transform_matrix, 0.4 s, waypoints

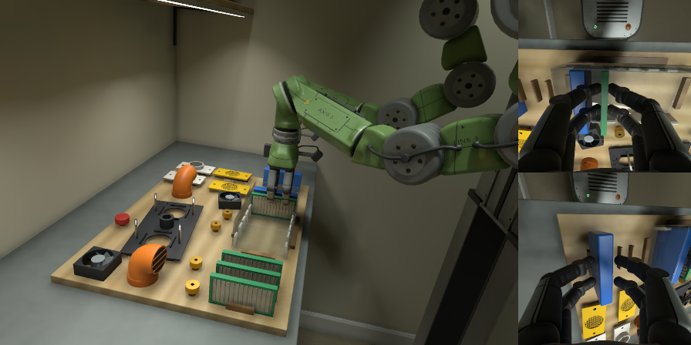R 410 -252 73, 1 35 -94, 1 94 35, 27, tips 18 -21 146, 18 22 147, -18 22 146, -18 -21 146. L 400 -53 85, -2 0 -100, 2 100 0, 5, tips 18 10 146, 18 -11 146, -18 -11 146, -18 10 146. Base. Camera 352 730 473, 12 -91 -39, -98 -17 10
right matrix: -1.000 0.014 0.006 0.410 0.016 0.938 0.346 -0.252 -0.001 0.346 -0.938 0.073; gripper: 0.027; thumb: 0.018 -0.021 0.146; index: 0.018 0.022 0.147; middle: -0.018 0.022 0.146; ring: -0.018 -0.021 0.146
left matrix: -1.000 0.022 -0.020 0.400 0.022 1.000 -0.003 -0.053 0.020 -0.003 -1.000 0.085; gripper: 0.005; thumb: 0.018 0.010 0.146; index: 0.018 -0.011 0.146; middle: -0.018 -0.011 0.146; ring: -0.018 0.010 0.146
base: 0.000 0.000 0.000

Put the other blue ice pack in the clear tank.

right matrix: -1.000 0.015 0.006 0.410 0.016 0.938 0.347 -0.253 -0.001 0.347 -0.938 0.073; gripper: 0.005; thumb: 0.018 -0.009 0.142; index: 0.018 0.005 0.141; middle: -0.018 0.005 0.141; ring: -0.018 -0.005 0.141
left gripper: 0.012; thumb: 0.018 0.013 0.146; index: 0.018 -0.014 0.146; middle: -0.018 -0.014 0.146; ring: -0.018 0.014 0.146
